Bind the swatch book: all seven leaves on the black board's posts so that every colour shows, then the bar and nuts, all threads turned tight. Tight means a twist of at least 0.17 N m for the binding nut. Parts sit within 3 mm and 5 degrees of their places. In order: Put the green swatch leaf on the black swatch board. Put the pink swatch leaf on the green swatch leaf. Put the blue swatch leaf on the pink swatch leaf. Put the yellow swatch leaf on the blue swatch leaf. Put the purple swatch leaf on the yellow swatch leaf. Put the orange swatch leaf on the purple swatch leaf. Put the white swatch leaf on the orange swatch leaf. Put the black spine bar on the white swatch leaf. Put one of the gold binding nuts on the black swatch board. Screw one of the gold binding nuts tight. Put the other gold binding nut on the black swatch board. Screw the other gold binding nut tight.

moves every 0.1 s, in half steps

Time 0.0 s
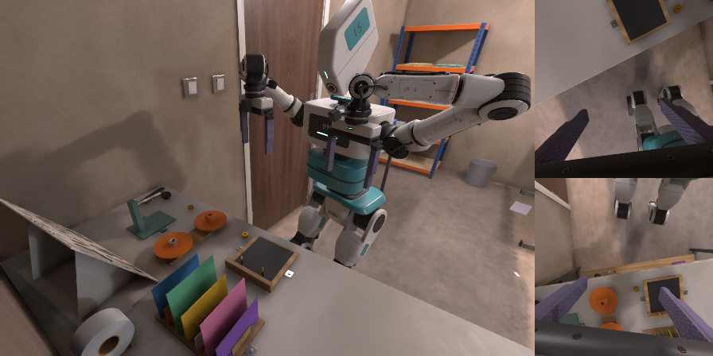C528 R490581458500600500562500422128e482526531 L561591420500600500438500578128e632527396

hold
R500494500 L500494500
R500482500e500482500 L500482500e500482500
R500466500e500464500 L500466500e500464500
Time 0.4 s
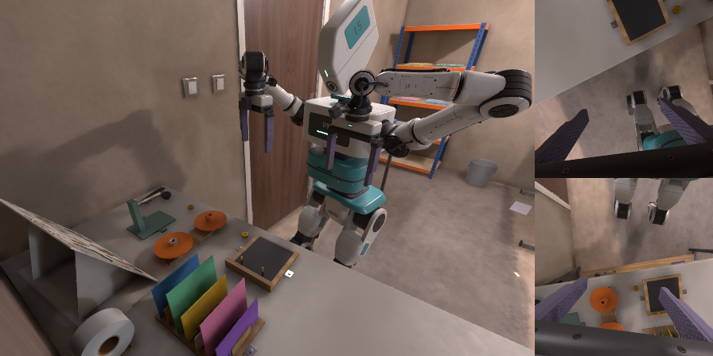C528 R490578458500600500562500422128e482524531 L561588420500600500438500578128e632525396

R500454500e500456500 L500454500e500456500
R500450500e501456499 L500450500e500456503
R500452500e501458499 L500452500e500456503
R500458500e500458500 L500458500e500458500
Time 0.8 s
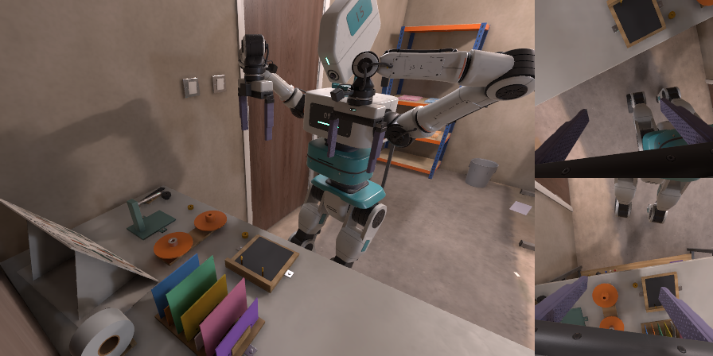C528 R490567458500600500562500422128e482515531 L561578420500600500438500578128e632515396

R500460500e500458500 L500460500e499460499
R500466500e499460501 L500466500e500462497
R500480500e496470502 L500480500e500470497
hold
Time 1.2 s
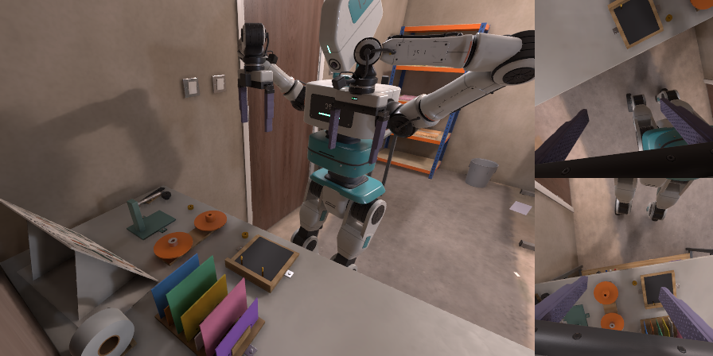C528 R490562458500600500562500422128e482506531 L561572420500600500438500578128e632507396

hold
hold
hold
hold
